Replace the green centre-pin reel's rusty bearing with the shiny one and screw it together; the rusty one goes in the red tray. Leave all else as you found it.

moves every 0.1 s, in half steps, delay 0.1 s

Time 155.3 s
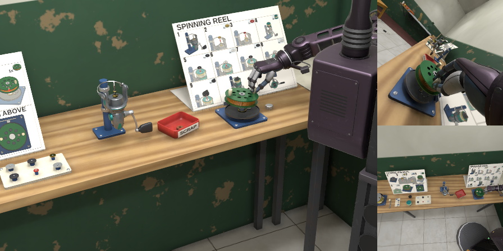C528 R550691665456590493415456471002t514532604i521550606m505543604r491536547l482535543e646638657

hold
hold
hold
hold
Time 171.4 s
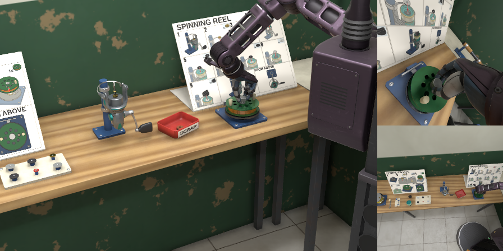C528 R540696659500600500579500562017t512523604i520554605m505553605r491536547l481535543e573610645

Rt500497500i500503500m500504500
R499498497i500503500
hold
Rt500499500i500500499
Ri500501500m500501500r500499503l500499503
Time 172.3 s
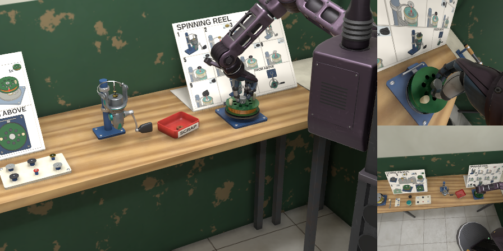C528 R540696659500600500574500567026t512519605i520558605m505557605r491534552l482534547e573609645

R503498499500416500500l500500501
R501498498500398500500m500501500r500500501l500500501e548478520
R501498496500392500500r500500501l500500501e574500541
R500500496500388500500r500500501e607530562
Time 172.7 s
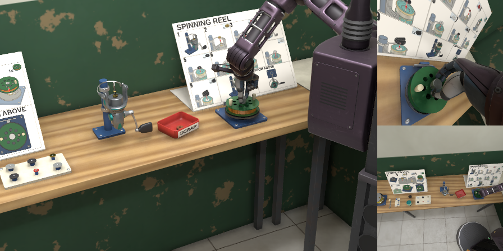C528 R540696660501600500522500598026t513519605i520558605m505558605r491534554l482533548e578604646

R501500496499388502500r500500501l501500501e630554569
R501500498499390502500i500501500e640568560
R501498498499390502500e640574543
R500498500499390502500r500499501e627570525
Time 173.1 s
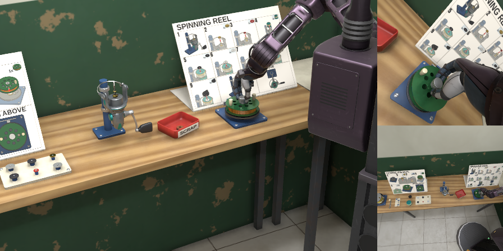C528 R540696659501600499446501584027t513519605i520558605m505559605r491534555l482533550e602613659

R501498503501394503500e601552511
R501498503501408503500
R500500500499422502500
R498498499497430501500
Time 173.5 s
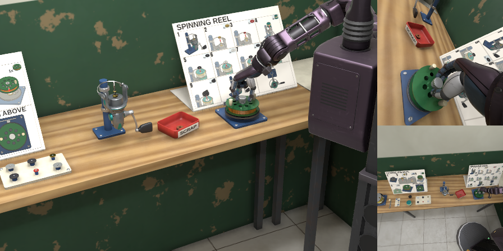C528 R540696659501600500404500529027t513519605i520559605m505559605r491534556l482533550e621622662

R497498501499438502500e491480496
R497498503501444503500e507520503
R500500500502446501500e519556507
R501498498500446500500
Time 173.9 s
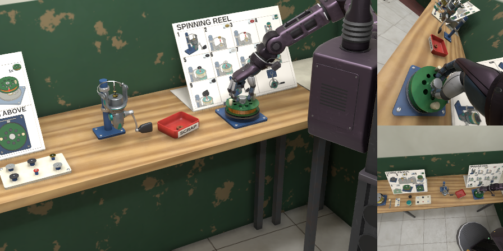C528 R540696660500600500401500487027t513519605i520559605m505559605r491534556l482533550e620619661

R501500496501428498500e495568507
R501498498500406500500
R501500498499392502500
R497500497499388502500e417526498
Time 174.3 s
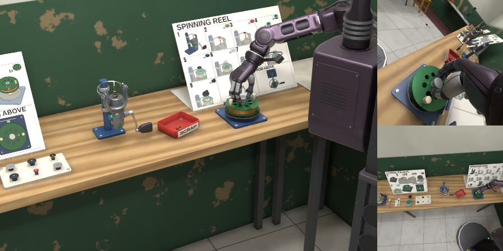C528 R540696660500600500423500437027t513519605i520559605m505559605r491534556l482533550e619632663

R498500495500392500500
R499498497500404500500e404488487
R501496498501432498500e426472487
R500498500503468499500
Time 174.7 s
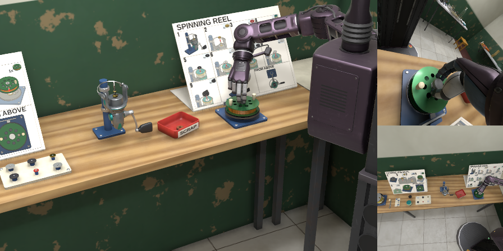C528 R540696659499600498483498402027t513519605i520559605m505559605r491534556l482533550e602635661

hold
hold
R501498498
Rt500505500i500496500m500495500
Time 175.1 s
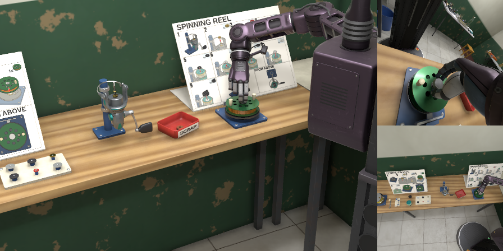C528 R540696660500600499490499401027t513519605i520559605m505559605r491534556l482533550e597633660

hold
Rt500505500i500496500m500495500
Rt499500500i500496500m500501500
Rt500505499i499498500m500497499
Rt501514496i499495498m500493497r500500498l500500499
Rt502519493i498492497m499490496l500500498
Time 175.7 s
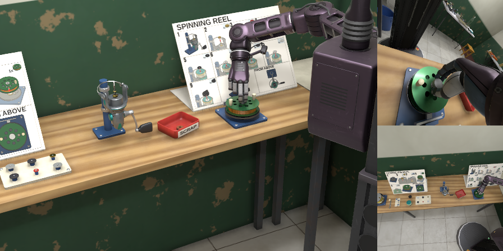C528 R540696659500600499490499401020t513523605i520555606m505556605r491534555l482533550e597633660

Rt502516495i499493498m499492497r500500497
R499498497500510500500i499492498m500491497l501500498
R500498496500546500500r500500498l501500498
R501498498502580501500m500492497r500500498e572484513
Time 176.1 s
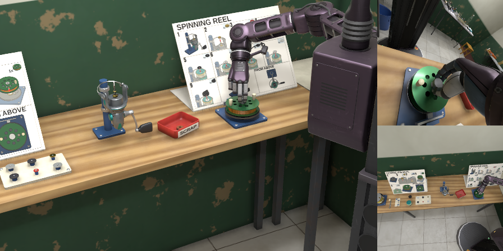C528 R540696659500600499484499401018t513524604i520555605m505555605r491533552l482533547e598633660

R501498498502602501500t502516495r500500498l500500498
R501498498500610500500t502518494i498491497m499491496r500500498e586468505
R501498498500608500500t502520493i498490497m499490496r500500498l500500498
R500498500502602501500t503521493i498489497m500489496r500501498
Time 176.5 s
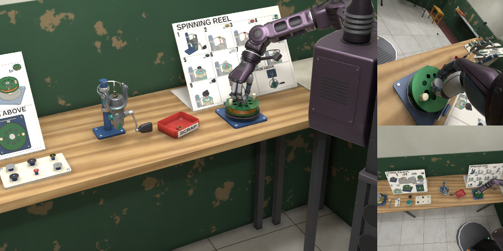C528 R540696659501600500424501435018t512525604i520555605m505555605r492533550l482533545e613629663

R499498497501582503500l500501499
R499498497499560504500r500501499l500501499
R498498499499546502500t502521492r500501499
R501498498500542500500e478450485
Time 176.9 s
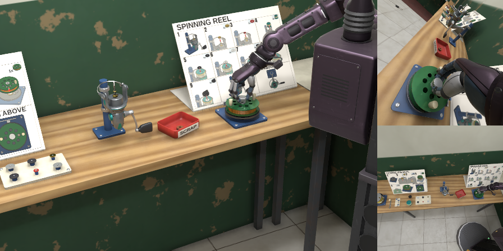C528 R540696659500600500401500483017t513525604i520555605m506554605r492534548l482534544e619619662

R501498496501540498500e492474488
R500500494499550497500e522528500
R500500496499570497500e539572511
R500498500500588500500e524580511
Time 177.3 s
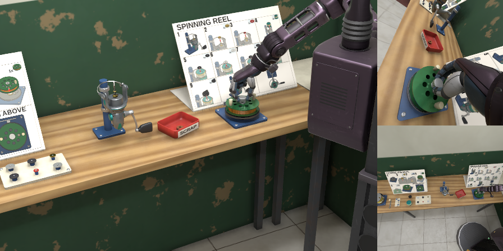C528 R540696659501600500401501515017t511525604i520554605m506555605r492535548l482534543e619615661

R499498502502602501500t506521492m499488495r500501499l500501499
R500498500502612501500e449528504
R500498500502616501500e419504499
R498500499500616500500e395476490
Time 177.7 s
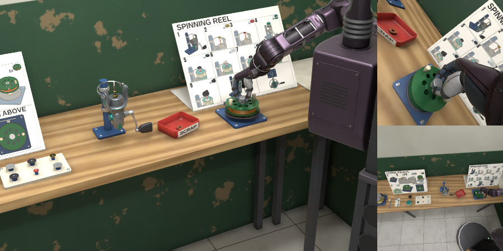C528 R540696659500600500436500577017t514525604i520555605m505554605r492536547l481535542e617627663

R499500497500614500500t502521492i498489496m500491496e376440472
R501498498501616498500e364418452
R500498500501618496500e373426441
R502498501501618498500e390448441
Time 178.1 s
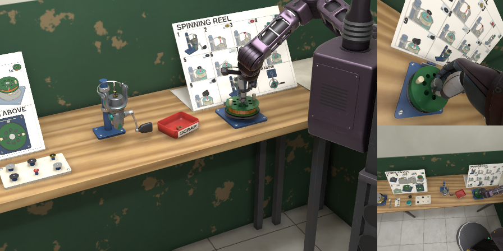C528 R540696659500600500511500599017t514524604i520554605m505553605r492536547l481535542e593617658

R502496501500612500500e412468445
R500496500500600500500e432484455
R501496498500566500500
R501496498500528500500e483498487
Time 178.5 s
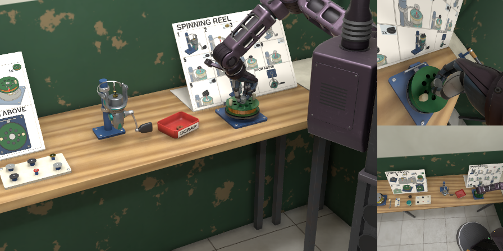C528 R540696659500600500575500566017t513524604i520554605m505553605r492536547l481535542e575610647

hold
hold
hold
R501498498498488499500t501513496i499495498m500495498e498488495
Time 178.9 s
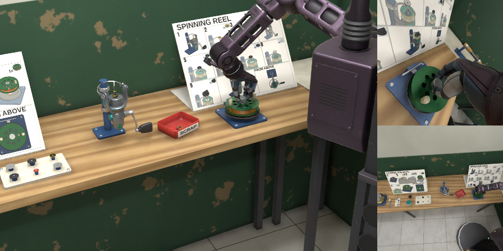C528 R540696659500600501579500562017t513524604i520554605m505553605r492536547l481535542e573610645

R501498498498472499500t500501500i500499500m500499500
R501498498500444500500t500498500i500502500m500502500
R500498500500420500500t499497500i500503500m500504500
R501498498500400500500i500503500
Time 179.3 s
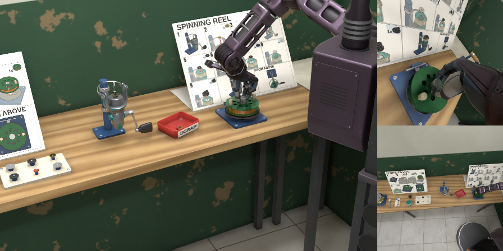C528 R540696660500600501559499581022t513521605i520555605m505555605r492536547l481535542e573607645

R501500496498392499500i500501500e569492537
R500500494497388501500e603524561
R500500496497390501500e627552570
R499498497499388502500i500501500m500501500r500500503l500499503e638566563
